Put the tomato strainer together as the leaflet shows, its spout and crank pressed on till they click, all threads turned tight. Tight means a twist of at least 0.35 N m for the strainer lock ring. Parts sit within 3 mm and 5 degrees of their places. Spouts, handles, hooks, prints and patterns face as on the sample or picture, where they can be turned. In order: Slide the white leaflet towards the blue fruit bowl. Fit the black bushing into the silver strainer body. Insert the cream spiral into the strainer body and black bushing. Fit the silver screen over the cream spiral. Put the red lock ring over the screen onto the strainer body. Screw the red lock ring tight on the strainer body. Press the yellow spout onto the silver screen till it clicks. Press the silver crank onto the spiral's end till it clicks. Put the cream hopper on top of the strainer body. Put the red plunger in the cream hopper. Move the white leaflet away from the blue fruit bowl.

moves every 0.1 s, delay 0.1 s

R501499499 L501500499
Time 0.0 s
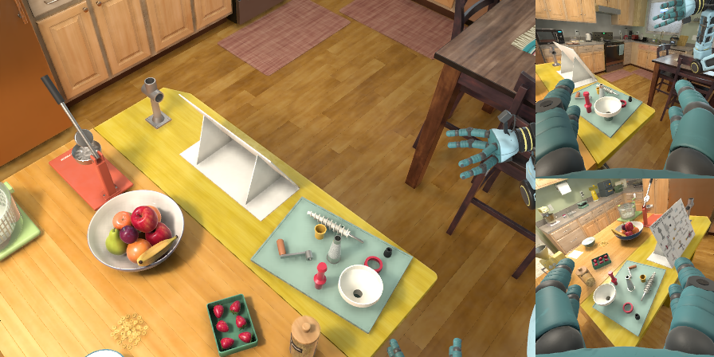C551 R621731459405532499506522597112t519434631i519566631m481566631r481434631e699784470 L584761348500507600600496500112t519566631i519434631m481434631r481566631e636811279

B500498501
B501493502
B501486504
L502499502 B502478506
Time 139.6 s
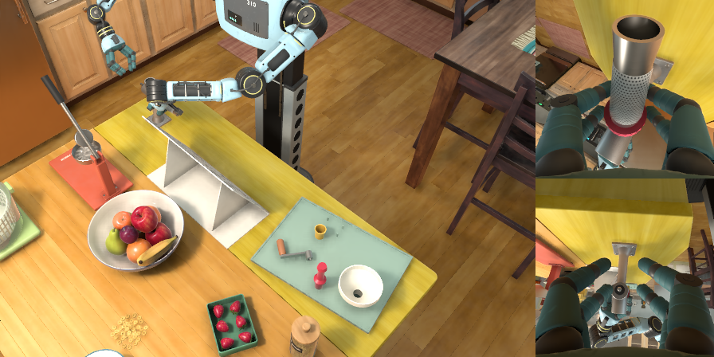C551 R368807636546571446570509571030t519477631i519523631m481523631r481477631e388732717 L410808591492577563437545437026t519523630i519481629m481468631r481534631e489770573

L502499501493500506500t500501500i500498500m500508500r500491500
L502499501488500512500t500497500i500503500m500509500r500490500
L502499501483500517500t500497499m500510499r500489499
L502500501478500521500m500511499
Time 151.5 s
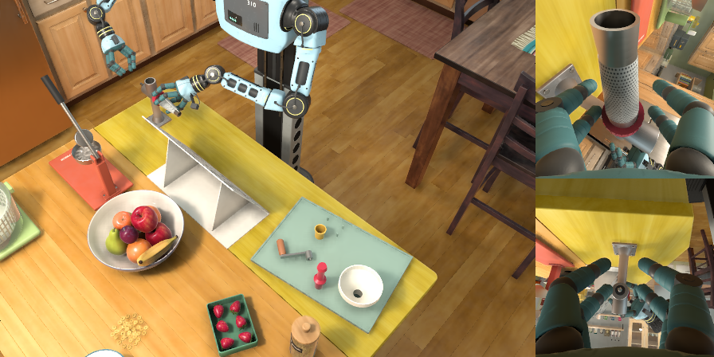C551 R368807636546571446570509571030t519477631i519523631m481523631r481477631e388732717 L408808590414548483462417460063t519540631i519460631m481463631r481539631e528796577

L501499501530501472500e463484492
L501499500530500472500
L501498500530500472500
L501498500529500472500
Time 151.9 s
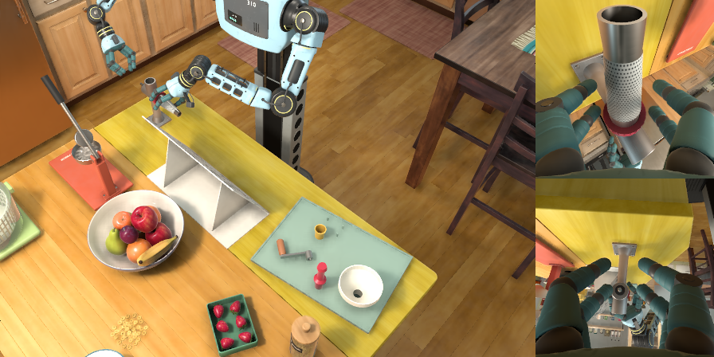C551 R367807636546571446570509571030t519477631i519523631m481523631r481477631e388732717 L408808590432574503440448439063t519540631i519460631m481461631r481539631e515790573

L501498500529500472500
L501499500529500472500
L501498500529500473500
L501499500526500475500
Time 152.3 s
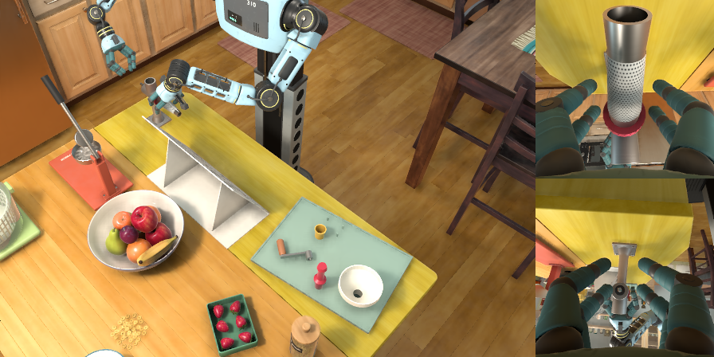C551 R368807636546571446570509571030t519477631i519523631m481523631r481477631e388732717 L409808591465587536430501428063t519540631i519460631m481461631r481539631e502782573

L501499501523500478500e467467502
L502499501517500484500
L502499500511500489500
Le490486499
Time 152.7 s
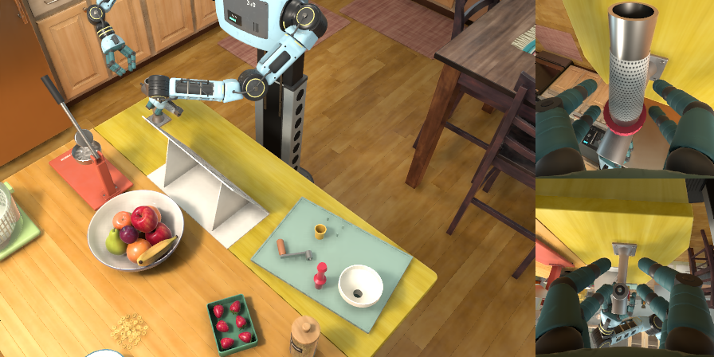C551 R367807636546571446570509571030t519477631i519523631m481523631r481477631e388732717 L409808592489579560436541435063t519540631i519460631m481461631r481539631e490772574

L502499500502500498500
hold
hold
L502500500
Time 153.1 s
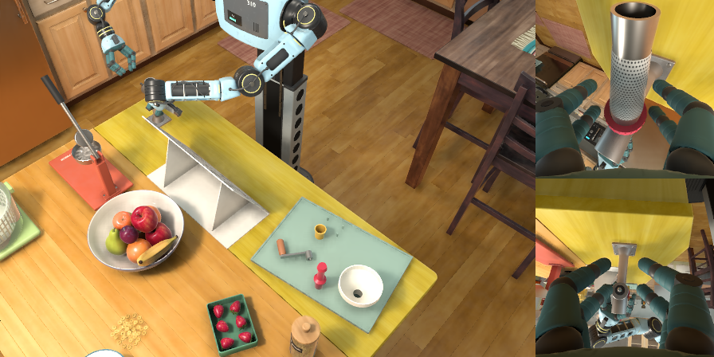C551 R368807636546571446570509571030t519477631i519523631m481523631r481477631e388732717 L409808592493576564438547437063t519540631i519460631m481461631r481539631e488769573

Lt500494500i500506500m500506500r500494500
Lt500488500i500512500m500511500r500489500
Lt500496500i500506500m500506500r500494500
Lt500485496i500524494m500525494r500476494
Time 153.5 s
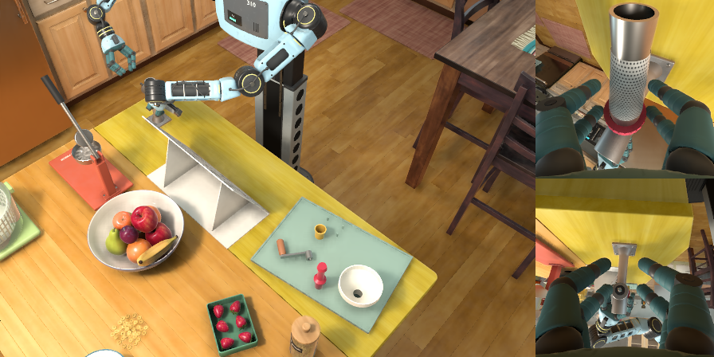C551 R367807636546571446570509571030t519477631i519523631m481523631r481477631e388732717 L409808592493576564438547437049t519532631i519467631m481467631r481534631e488769573

Lt500475491i500539484m500541483r500459483
L502499501499500501500t500468486i500546474m500551472r500449472
Lt500508503i500487504m500503500r500496500
L501498500499500501500t500515506i500479506m500503501r500495500
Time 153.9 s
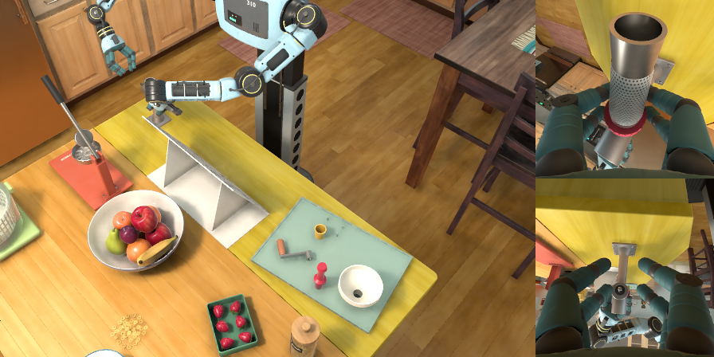C551 R368807636546571446570509571030t519477631i519523631m481523631r481477631e388732717 L409808592492577564438546437010t519515626i519489626m481470631r481532631e488769573

Lt500517506i500476506m500504501r500494500
L502500501498500501500t500508502i500487503m500506500r500492500
L502500501497500503500t500500499i500499500m500507499r500491499
L502500501493500507500t500497499m500508499r500490499
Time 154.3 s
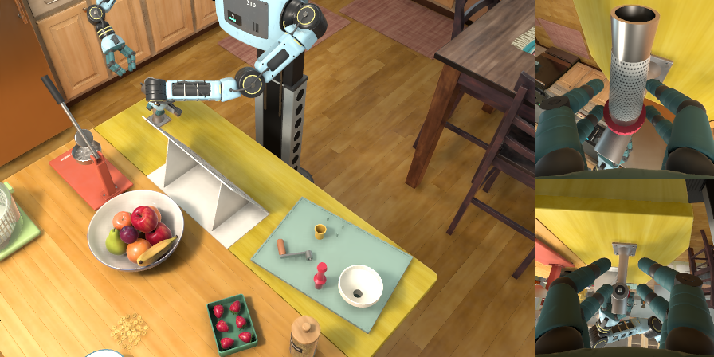C551 R367807636546571446570509571030t519477631i519523631m481523631r481477631e388732717 L409808592492577563438545436048t519532632i519468632m481467632r481533632e489769573

L502500501489500511500i500504499m500509499
L502500501483500516500m500510499r500489499
L502500501479500520500m500511498r500488498
L503500501476500522500m500512498r500488498
